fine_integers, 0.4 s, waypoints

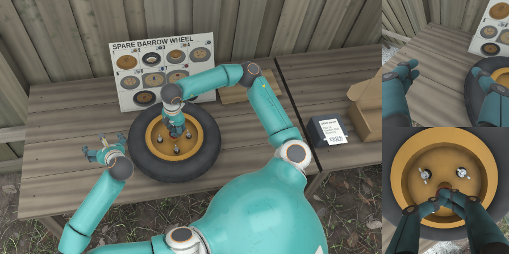R 471 -24 110, -1 -1 -100, -96 -27 2, 0, tips 0 -4 139, 12 -3 142, -12 0 142. L 541 228 200, 81 -11 -58, -14 -99 -1, 105, tips 0 62 145, 12 -60 147, -12 -60 147. Base. Camera -115 395 1246, 42 -36 -84, -64 -77 1
47065,-2378,10985,24898,-18861,-37,0,0,-448,13915,1152,-318,14209,-1151,-44,14205,54138,22850,19991,27342,-2030,14117,10455,0,6160,14547,1151,-5997,14679,-1152,-6012,14664,0,0,0

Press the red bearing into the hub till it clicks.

47301,-2352,11160,24785,-18804,-51,6419,0,-4388,14363,1152,3935,14878,-1152,5604,14671,54325,22883,19928,27347,-2025,14094,10454,0,6181,14499,1151,-6064,14670,-1152,-5991,14666,-3,10,1
